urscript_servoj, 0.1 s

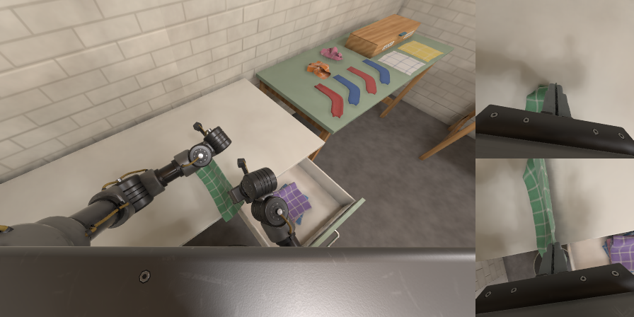R joints -2 -6 -36 118 10 -99 -8, 374 4 911, 22 30 -93, 57 -81 -13, 2. L joints 37 12 -60 88 11 -102 74, 581 151 909, 41 40 -82, 58 -81 -10, 2. Torso joints 869. Base. Head 0 57. Camera 120 0 1551, 54 0 -84, 0 -100 0
servoj([-0.0284, -0.0964, -0.6293, 2.0610, 0.1744, -1.7311, -0.1471]) # right
rq_move(251) # right
servoj([0.6371, 0.2119, -1.0556, 1.5302, 0.1920, -1.7869, 1.2983]) # left
rq_move(250) # left
set_torso([0.869])
set_base([0.000, 0.000, 0.0000])
set_head([0.0017, 0.9988])

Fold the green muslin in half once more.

servoj([-0.0307, -0.1167, -0.5619, 2.0161, 0.1796, -1.7239, -0.2257]) # right
rq_move(255) # right
servoj([0.6471, 0.1591, -1.0493, 1.4272, 0.1863, -1.7373, 1.2897]) # left
rq_move(255) # left
set_base([0.000, 0.000, -0.0004])
